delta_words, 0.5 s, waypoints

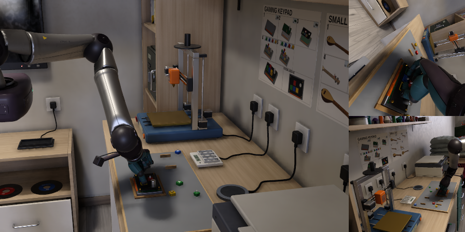R -96 630 1243, 40 91 8, -20 0 98, 11, tips 18 28 106, 18 64 108, 6 44 63, -10 42 56, -22 42 51. Base. Camera 1441, 0 31 95, 100 0 0

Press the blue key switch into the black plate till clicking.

R right 4 up 16 near 19 tipaway 0 open 1t500500500i499501501m500500506r500499503l501497504 B500500500
